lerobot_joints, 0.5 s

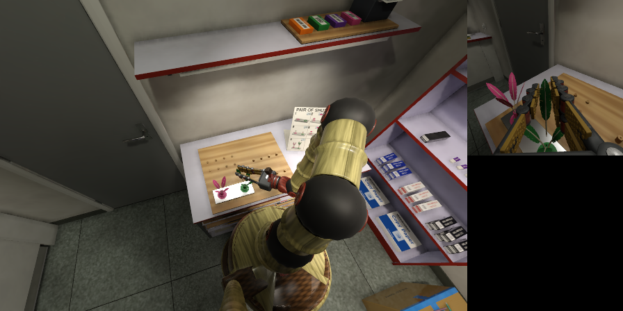R joints 47 11 67 109 94 72 -8, 406 -12 214, 71 64 -31, 67 -74 1, 21. Torso joints 380. Camera 40 164 1036, 49 -18 -85, -35 -94 0
{"j1.pos": 46.6, "j2.pos": 10.6, "j3.pos": 67.4, "j4.pos": 109.3, "j5.pos": 93.8, "j6.pos": 72.3, "j7.pos": -8.1, "grip.pos": 16, "t1.pos": 379.6}

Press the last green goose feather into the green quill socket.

{"j1.pos": 46.6, "j2.pos": 11.5, "j3.pos": 68.0, "j4.pos": 108.3, "j5.pos": 94.0, "j6.pos": 72.4, "j7.pos": -8.7, "grip.pos": 12, "t1.pos": 379.6}
